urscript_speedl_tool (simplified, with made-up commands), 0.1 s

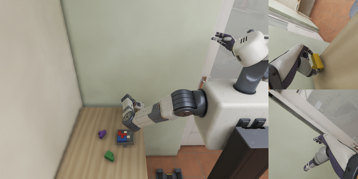R 524 294 1028, -81 -7 58, 58 -2 81, 96, tips 15 -12 123, 21 106 124, 4 106 125, -13 107 122, -28 104 102. L 65 949 1027, 0 91 42, -100 0 1, 39, tips 15 -9 125, 15 -83 126, 6 -44 70, -10 -40 62, -21 -39 56. Camera 984, 1 57 82, 100 -2 0

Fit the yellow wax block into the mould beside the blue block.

right: speedl(in_tool([0.000, 0.000, 0.000, 0.00, 0.00, 0.00]), a=5)
right: rq_move(0)
right: set_thumb([0.000, 0.000, 0.000])
right: set_index([0.000, 0.000, 0.000])
right: set_middle([0.000, 0.000, 0.000])
right: set_ring([0.000, 0.000, 0.000])
right: set_little([0.000, 0.000, 0.000])
left: speedl(in_tool([-0.031, -0.003, -0.087, 0.00, 0.00, 0.00]), a=5)
left: rq_move(191)
left: set_thumb([0.000, 0.000, 0.000])
left: set_index([0.000, 0.000, 0.000])
left: set_middle([0.000, -0.001, -0.018])
left: set_ring([0.001, 0.001, -0.026])
left: set_little([-0.006, -0.001, -0.015])
